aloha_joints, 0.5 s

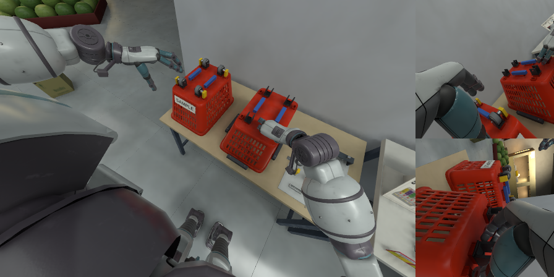R joints 22 34 -31 131 29 -62 -44, 555 -69 265, 67 -10 -73, 17 99 3, 51, tips 21 22 153, 30 93 155, 6 93 155. L joints 84 105 -89 123 141 -25 -63, 481 430 417, 31 -29 -91, -68 60 -42, 119, tips 21 14 152, 30 -130 154, 6 -130 154. Torso joints 553. Base. Camera 108 31 809, 43 23 -87, 47 -88 0
[1.461, 1.830, -1.549, 2.147, 2.454, -0.440, -1.104, 1.00, 0.021, 0.014, 0.152, 0.030, -0.130, 0.154, 0.006, -0.130, 0.154, 0.377, 0.597, -0.539, 2.293, 0.506, -1.088, -0.767, 0.42, 0.021, 0.022, 0.153, 0.030, 0.093, 0.155, 0.006, 0.093, 0.155, 0.553, 0.000, 0.000, 0.000]

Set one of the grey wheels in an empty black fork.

[1.462, 1.830, -1.549, 2.147, 2.455, -0.440, -1.104, 1.00, 0.021, 0.014, 0.152, 0.030, -0.130, 0.154, 0.006, -0.130, 0.154, 0.420, 0.589, -0.522, 2.330, 0.535, -1.161, -0.750, 0.42, 0.022, 0.023, 0.153, 0.030, 0.093, 0.155, 0.006, 0.093, 0.155, 0.553, 0.000, 0.000, 0.000]
